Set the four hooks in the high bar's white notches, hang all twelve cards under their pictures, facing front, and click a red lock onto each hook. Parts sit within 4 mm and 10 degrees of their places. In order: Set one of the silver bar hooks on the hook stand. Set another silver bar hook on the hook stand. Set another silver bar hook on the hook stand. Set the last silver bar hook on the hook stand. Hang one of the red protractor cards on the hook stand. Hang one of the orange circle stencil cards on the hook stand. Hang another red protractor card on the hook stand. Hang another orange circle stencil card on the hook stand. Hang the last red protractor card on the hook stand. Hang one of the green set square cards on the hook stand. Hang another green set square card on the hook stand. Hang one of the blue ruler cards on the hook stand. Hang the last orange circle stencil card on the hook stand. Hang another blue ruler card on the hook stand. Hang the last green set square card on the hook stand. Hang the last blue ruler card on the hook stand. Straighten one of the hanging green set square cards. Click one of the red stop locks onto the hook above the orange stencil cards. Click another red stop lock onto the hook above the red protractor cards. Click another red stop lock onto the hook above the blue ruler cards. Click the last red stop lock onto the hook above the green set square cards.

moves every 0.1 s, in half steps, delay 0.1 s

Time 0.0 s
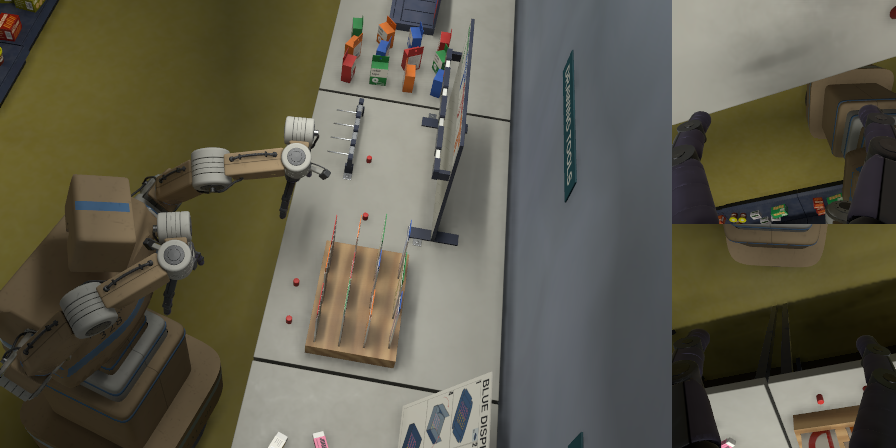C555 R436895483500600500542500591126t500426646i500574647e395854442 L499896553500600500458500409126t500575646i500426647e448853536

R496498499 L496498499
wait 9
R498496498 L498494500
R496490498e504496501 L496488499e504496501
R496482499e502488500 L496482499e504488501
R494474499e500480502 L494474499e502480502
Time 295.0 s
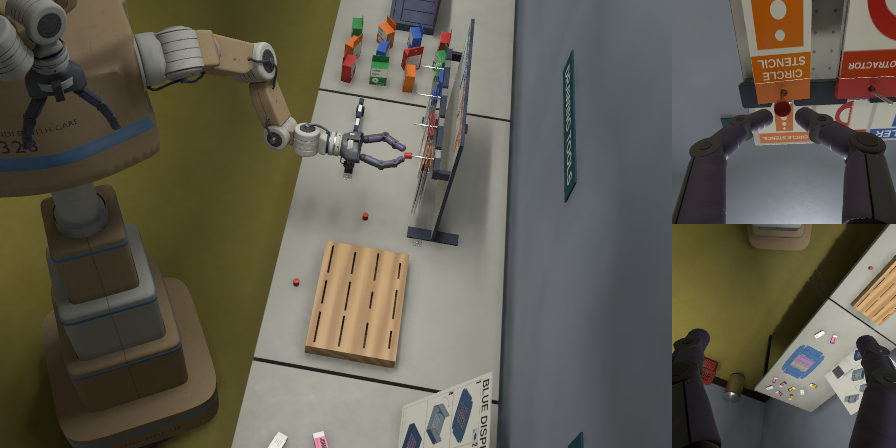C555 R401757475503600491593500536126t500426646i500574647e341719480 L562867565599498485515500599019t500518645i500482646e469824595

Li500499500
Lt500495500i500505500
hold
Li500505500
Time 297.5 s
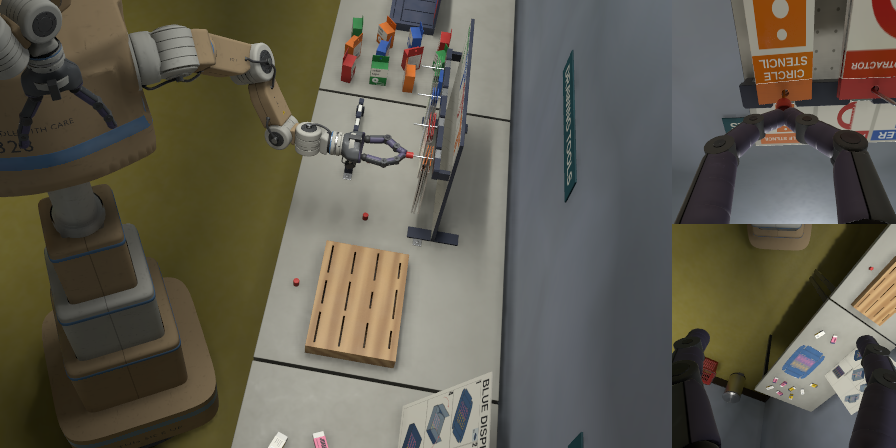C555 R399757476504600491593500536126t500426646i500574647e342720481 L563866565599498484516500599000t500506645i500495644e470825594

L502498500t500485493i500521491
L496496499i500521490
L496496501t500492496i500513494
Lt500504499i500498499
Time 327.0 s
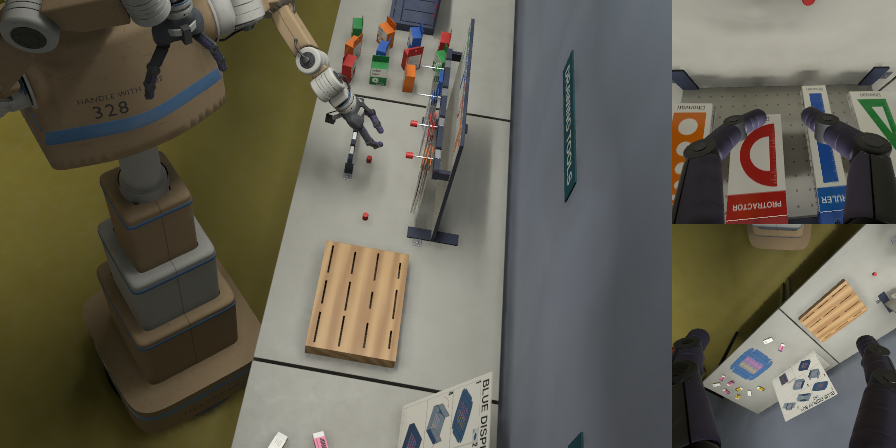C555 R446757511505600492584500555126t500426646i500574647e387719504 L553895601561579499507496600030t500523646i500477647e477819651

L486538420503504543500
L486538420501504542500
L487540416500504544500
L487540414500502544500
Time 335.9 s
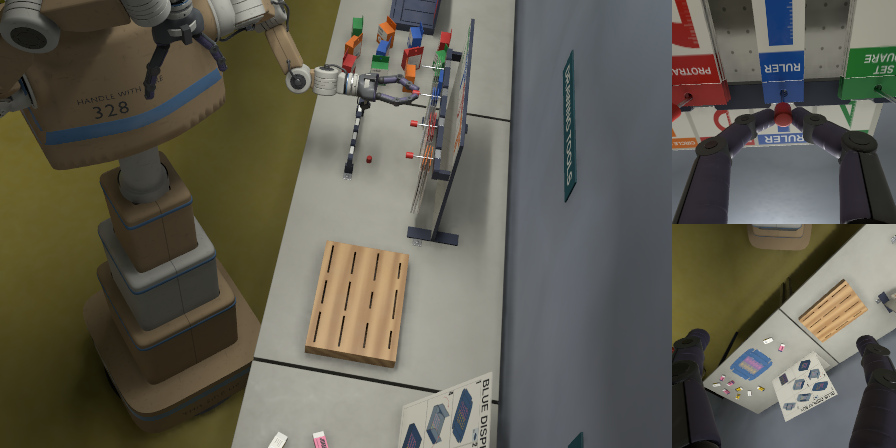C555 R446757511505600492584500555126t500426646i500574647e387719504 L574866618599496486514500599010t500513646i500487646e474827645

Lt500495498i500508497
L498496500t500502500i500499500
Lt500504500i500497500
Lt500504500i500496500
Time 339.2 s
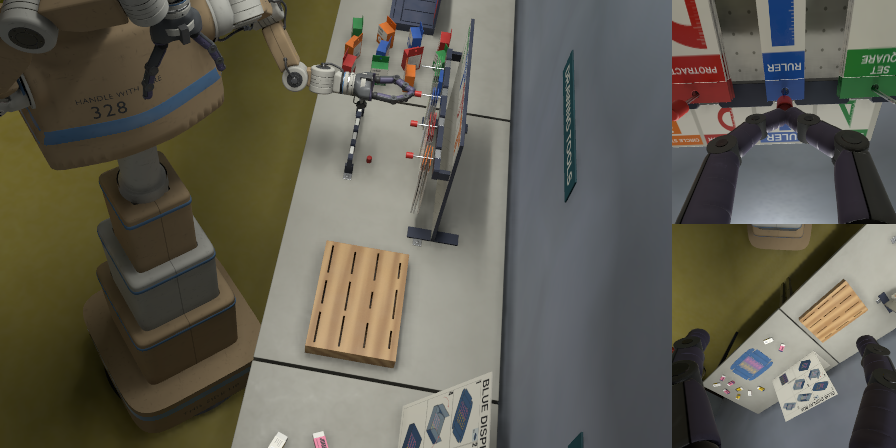C555 R445757511505600492584500555126t500426646i500574647e387719504 L571866618599498484516501599000t500508646i500496645e473826646

L529496498502500500500t500490495i500514494
Lt500482491i500525487
Lt500479488i500529483
Lt500479489
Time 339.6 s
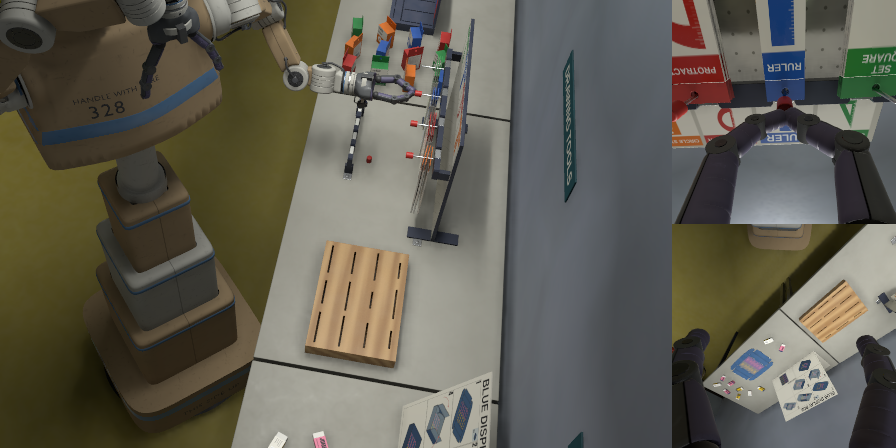C555 R444757512506600492584500555126t500426646i500574647e387719504 L572866618599498484516500599000t500507645i500496644e474826646

Li500528484
L525496495
L519496496
L510496497
L502498498
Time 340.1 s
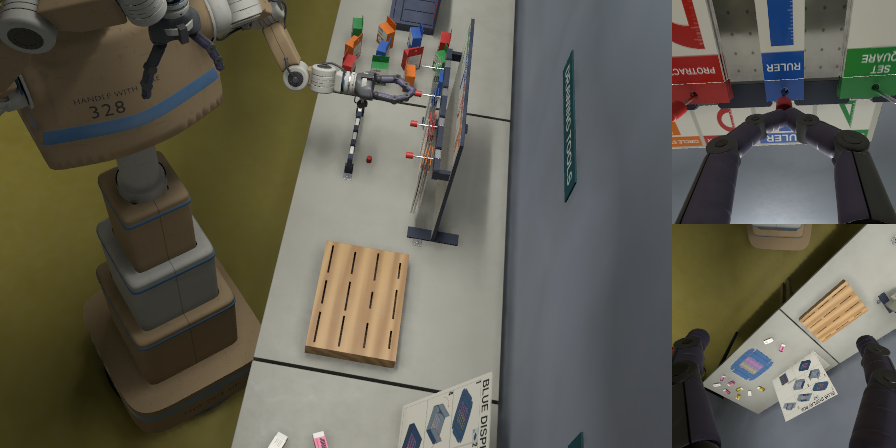C555 R445757512505600492584500555126t500426646i500574647e387720504 L572866618599498484516500599000t500507645i500496644e474826646

L496498499t500480489
L496496499t500488493i500518490
Lt500502498i500499498
Lt500512501i500486502
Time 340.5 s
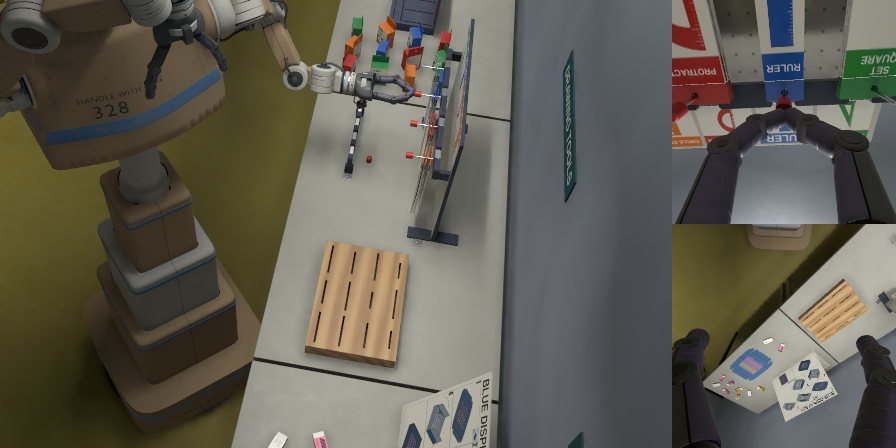C555 R446757512505600492584500555126t500426646i500574647e387719504 L572866619599498484516500599000t500507645i500496645e473825647

Lt500512501i500484502
L496496499
Li500488502
Li500496501
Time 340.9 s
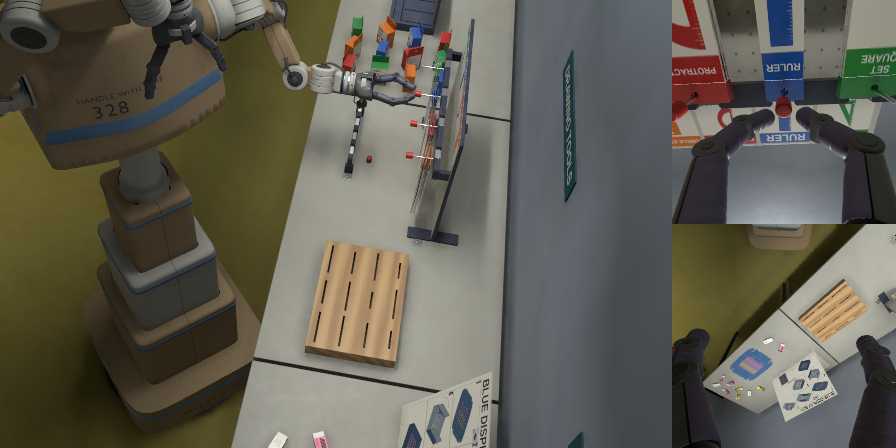C555 R446757511505600492584500555126t500426646i500574647e387719504 L572866619599498484516500599020t500519646i500483646e473825647

L498496500
L504496499
L510496497
L514496498
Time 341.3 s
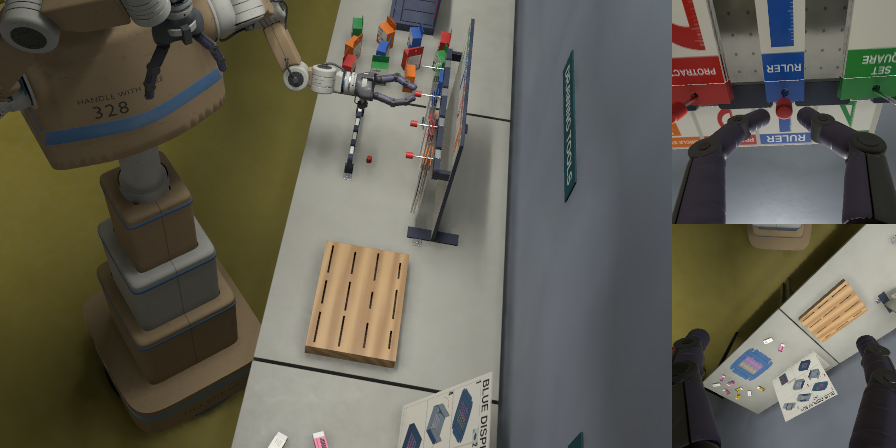C555 R446757511505600492584500555126t500426646i500574647e387719504 L572866618599498484516500599023t500520646i500480647e473825647

L514496498
L508496499
hold
hold
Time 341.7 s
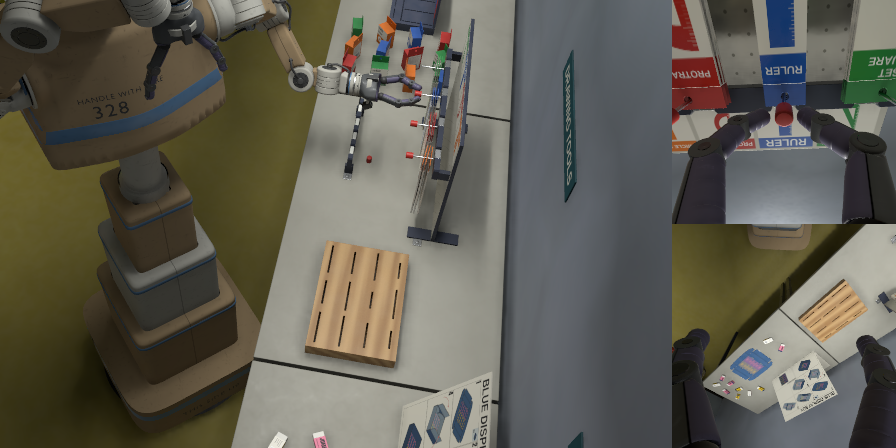C555 R446757511505600492584500555126t500426646i500574647e387719504 L575866618599498484516500599023t500520646i500480647e475826646

Lt500495500i500506500
hold
Lt500495500
Lt500495500i500506500
Lt500499500i500506500
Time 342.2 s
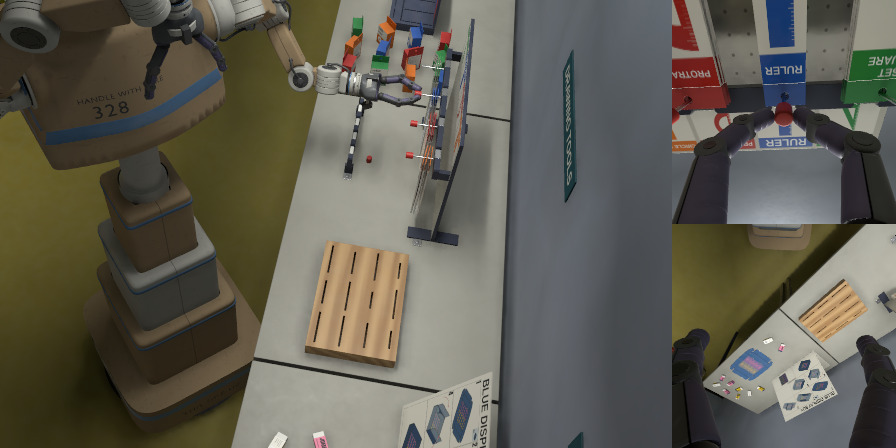C555 R446757511505600492584500555126t500426646i500574647e387719504 L575866618599498484516500599014t500516646i500485647e475826646

Lt500495498i500508497
L498496500t500488494i500519490
Lt500480489i500528483
Lt500479489i500530483
L494498501t500479490
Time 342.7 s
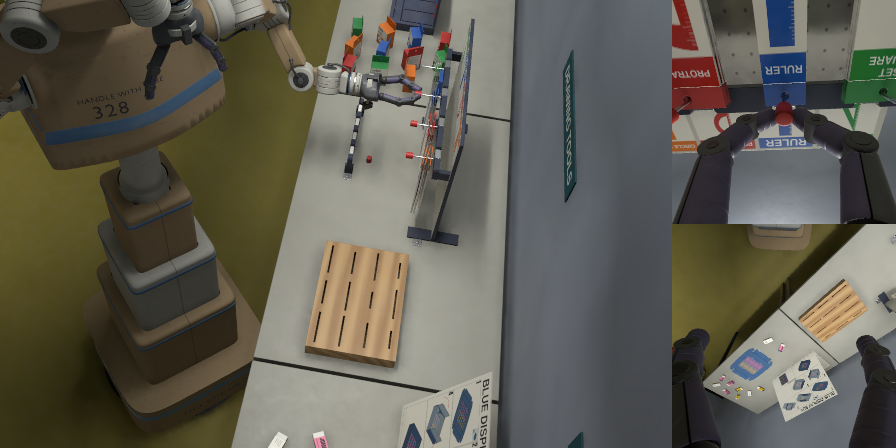C555 R446757511505600492584500555126t500426646i500574647e387719504 L576866618599498484516500599009t500513645i500488646e475826646

L492498501
L490498501
L488498502
hold
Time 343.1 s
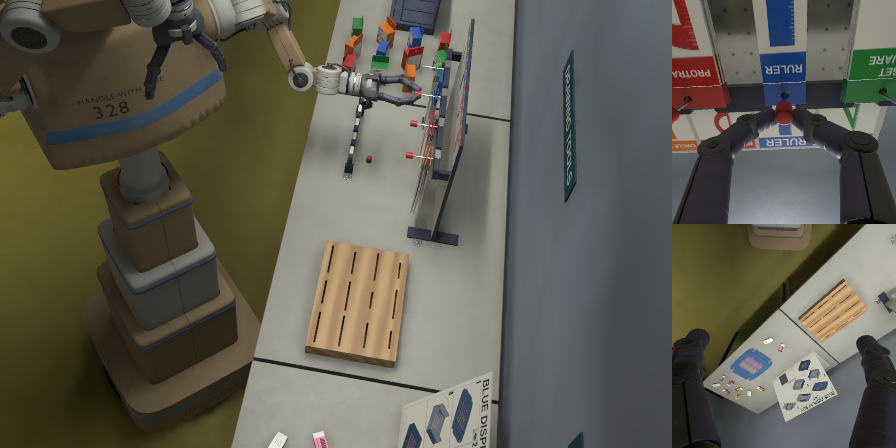C555 R446757511505600492584500555126t500426646i500574647e387719504 L575866618599498484516500599009t500513645i500488646e475826646

hold
hold
Lt500489495i500516493
Lt500500499i500501500
Lt500502500i500498500
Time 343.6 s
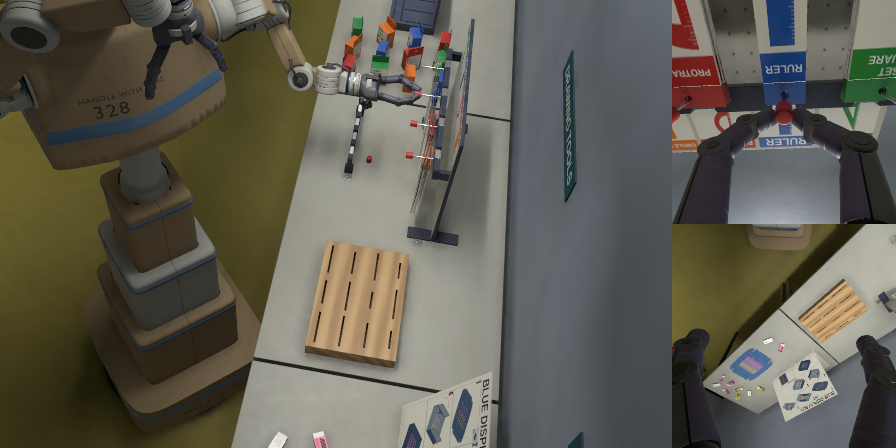C555 R446757511505600492584500555126t500426646i500574647e386719504 L575866618599498484516500599009t500513646i500487646e475826646

Lt500504500i500496500
Lt500509500i500491499
Li500490499
Li500493500
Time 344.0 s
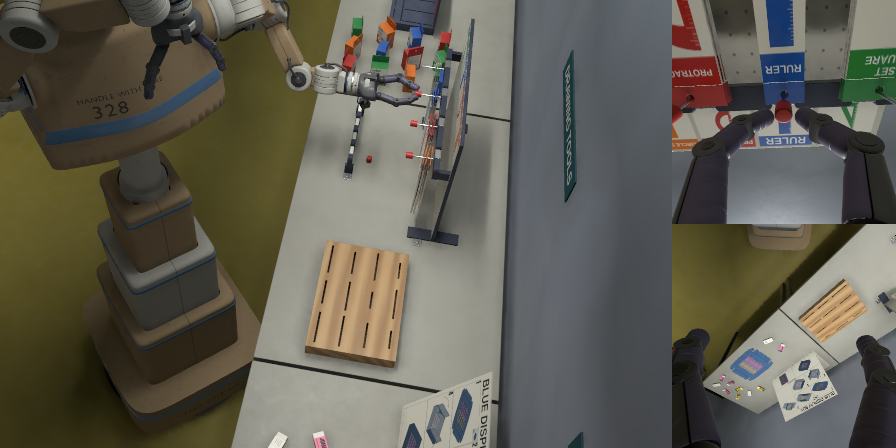C555 R446757511505600492584500555126t500426646i500574647e387719504 L574866618599498484516500599022t500520646i500482646e474826646

hold
L490496501
L475496503
L463500505499500504500
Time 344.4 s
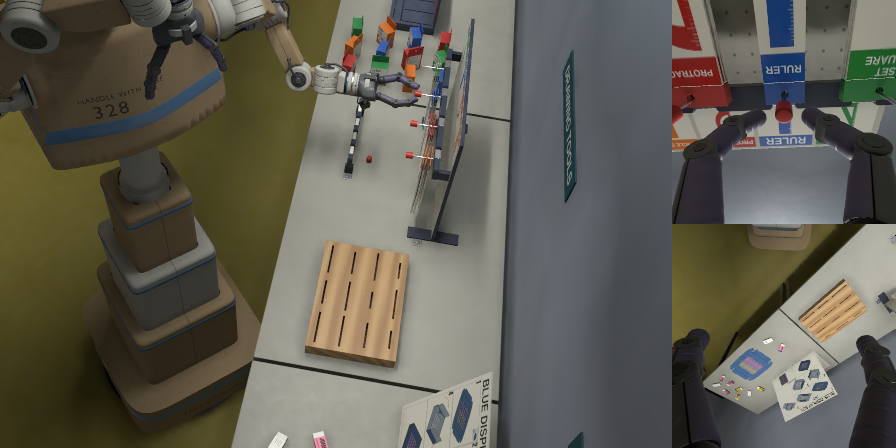C555 R446757511505600492584500555126t500426646i500574647e387719504 L573866618599498484516500599031t500524646i500477646e474826646

L455506506501500510500
L457516505504500519500
L467526502506500529500
L478532497505500537500
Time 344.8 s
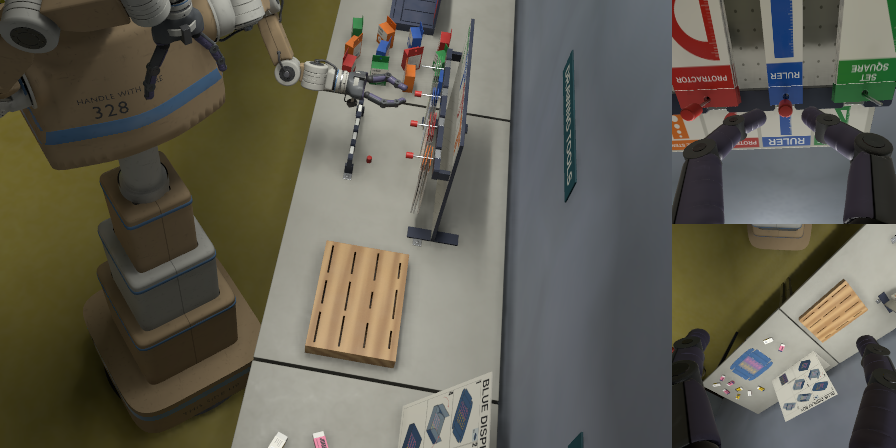C555 R446757511505600492584500555126t500426646i500574647e387719504 L565869619598508485515500599031t500524646i500476646e470822650

L482536496507500541500
L482536496507500541500
L482536496507500541500
L482538496507500541500e524458515
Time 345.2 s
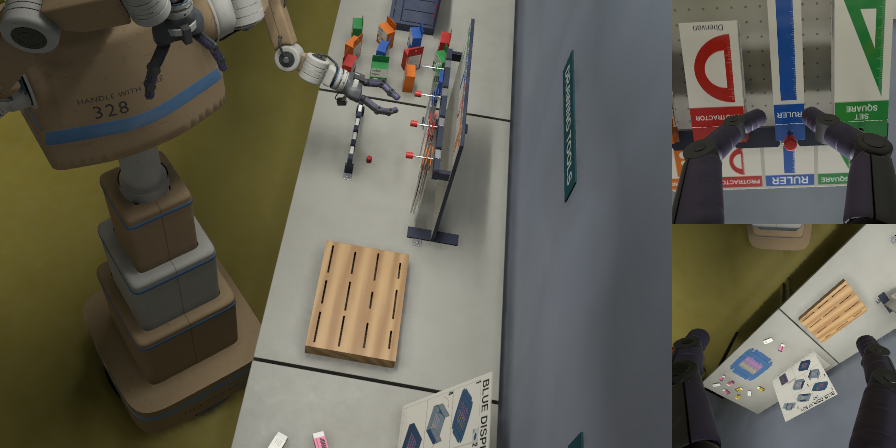C555 R446757511505600492584500555126t500426646i500574647e387719504 L562878618592536486515500599031t500524646i500476646e473812655

L485536494507500541500e494478511
L484536496507500541500e483494506
L484536498507502541500e498494504
L484536496505502541500e524488501
